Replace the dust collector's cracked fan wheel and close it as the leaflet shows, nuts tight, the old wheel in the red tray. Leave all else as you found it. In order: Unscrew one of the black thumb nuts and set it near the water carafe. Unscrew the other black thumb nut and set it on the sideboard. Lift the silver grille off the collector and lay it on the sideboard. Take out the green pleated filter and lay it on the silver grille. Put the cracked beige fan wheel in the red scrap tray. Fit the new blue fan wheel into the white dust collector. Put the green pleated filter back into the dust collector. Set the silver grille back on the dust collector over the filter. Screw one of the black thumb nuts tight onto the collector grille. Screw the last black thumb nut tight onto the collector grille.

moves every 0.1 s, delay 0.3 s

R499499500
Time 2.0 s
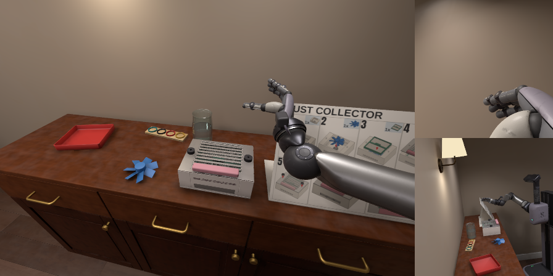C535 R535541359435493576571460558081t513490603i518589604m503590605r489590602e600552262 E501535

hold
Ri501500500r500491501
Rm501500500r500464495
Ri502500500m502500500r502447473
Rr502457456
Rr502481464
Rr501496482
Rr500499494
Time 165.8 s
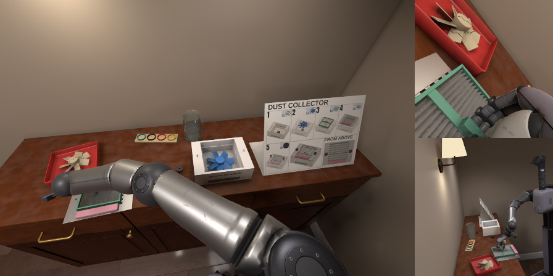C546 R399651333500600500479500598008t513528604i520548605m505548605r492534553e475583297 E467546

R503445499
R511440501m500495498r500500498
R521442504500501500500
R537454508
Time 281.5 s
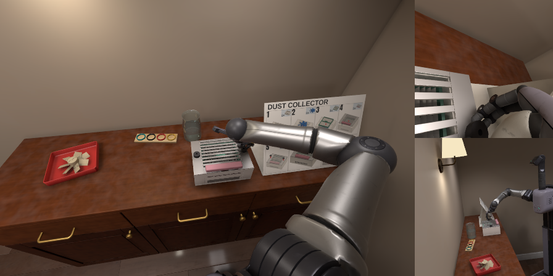C546 R539634366500600499583501556018t515522604i520552605m505554605r491534552e578566310 E467546

R498499498500572500500
R498499498500571500500r500501498
R497499498500571500500
R497499498500571500500
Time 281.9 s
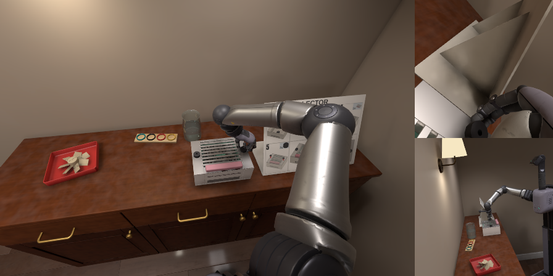C546 R539634366500600500596500473018t514523604i520552605m505555606r491534550e560561320 E467546

R497499498500569500500r500501499
R497499499500550500500
hold
R496499500501508500500
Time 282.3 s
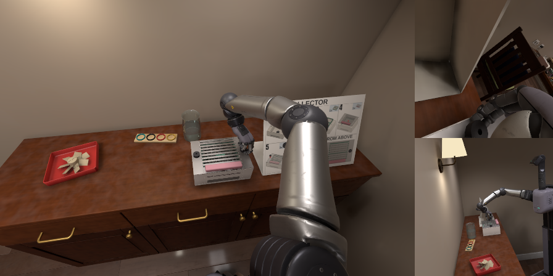C546 R539634365500600499542499409018t514523604i520552605m505555606r491535548e554566323 E467546

hold
hold
R497499500501498501500t498511497i499494498m499491496r500501499
R497499500501497501500t499504499i500498499m500496499
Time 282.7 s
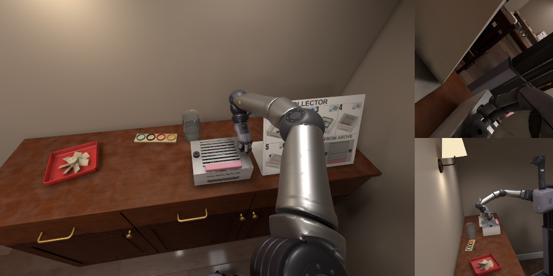C546 R538634365501600499520499402018t514523604i520552605m505555606r491535548e554567323 E467546

R497499500500494501500t500499500i500501500m500501500r500499500
R497499500500487501500t500498500i500502500m500502500r500499501
R497499500500468500500t499497500i499503500m500503500
R498499500501449500500t499496500i499503500m500504500
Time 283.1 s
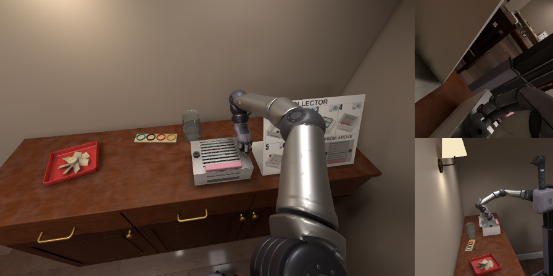C546 R538634365500600499522499402020t515522604i521554605m506556606r491536547e554567323 E467546

R499499499501435501500t499495500i499507500m500507499r500499503
R500499499500430501500t499496500i499507499m500505499r500499505
R501499499500430500500t499498500m500502499r500499505
R500498499500430500500i500501500r500500504
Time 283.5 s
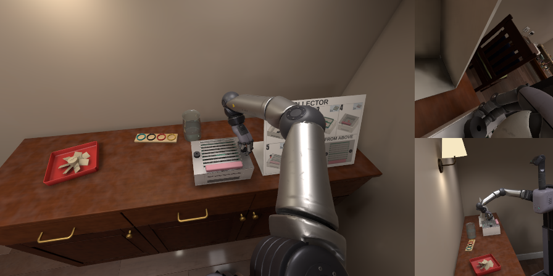C546 R538634365500600500566500425029t514518604i520559606m505561606r491535549e555564323 E467546

R499498499500430500500r500500503e539500480
R499499499500430500500
R499499499500430500500
R499499499500431501500
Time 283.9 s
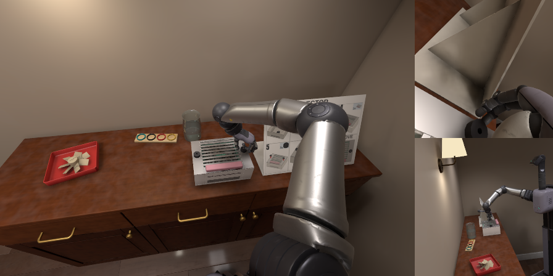C546 R539634366500600499599500490035t513516604i520564605m505563605r491534554e561560319 E467546

R497500499500431501500
R497500499501432501500e547585445
R498500499501432500500
R502499499502435499500
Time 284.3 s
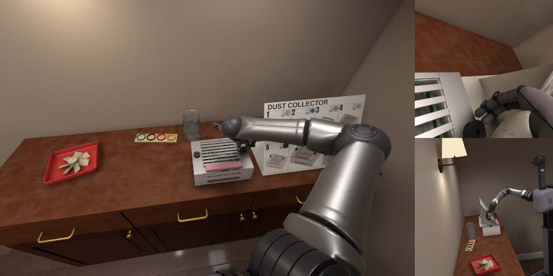C546 R539634366500600499574501568034t513516604i520563605m505563605r491534555e578567309 E467546

R503499500502452499500
R502499500
hold
hold
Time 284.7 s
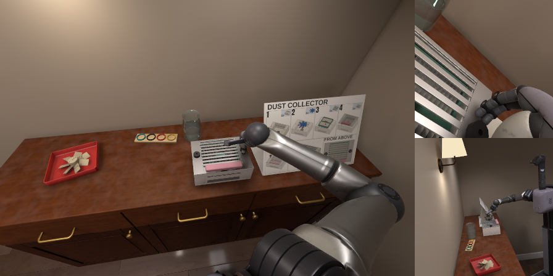C546 R538634366500600499496501600034t513516604i520563605m505563605r491534555e592595289 E467546

R499500500500500500500
hold
Rt499503500i500497500m500497500
Rt499504500i500495500m500495500
Rt500504500i500495500m500495500
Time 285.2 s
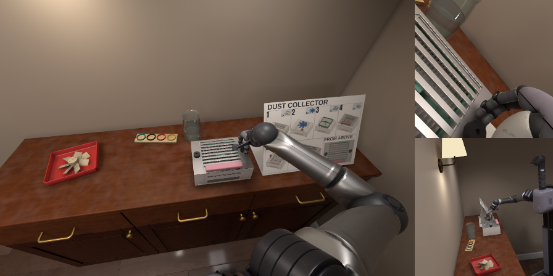C546 R538634366500600500488500599034t513516604i520563605m505563605r491534555e593596288 E467546

R499500499500501500500t500504500i500495500m500495500
Rt500503500i500495500m500495500
Rt500499500i500495500m500495500
R499499500500501499500i500497500m500499500
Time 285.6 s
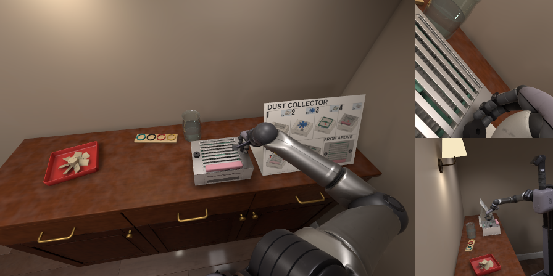C546 R538634366500600500489500599025t513520604i520557605m505557605r491534555e593596288 E467546

Rt501506499i500498499m500497499
R499499499500504500500t501513497i499495498m500495497r500500498
R499500499500522500500
R498500499499545500500t501512497i499494498m499494497r500500498
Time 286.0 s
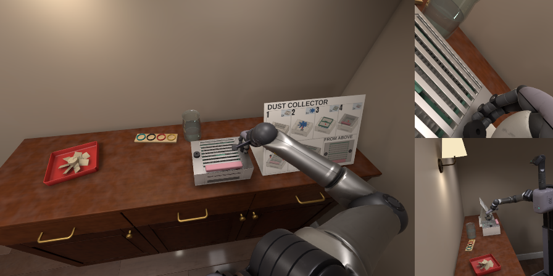C546 R538634366500600500490500599022t513520604i520554606m505555606r491534555e593596288 E467546

R498500499500563500500m499493498r500500498
R499499500500570499500t502512497i499493498r500500498
R501499500501572499500t503513497i499493498m500491497r500500498
R501499499501573498500t504515496i499492498m500490497r500500498
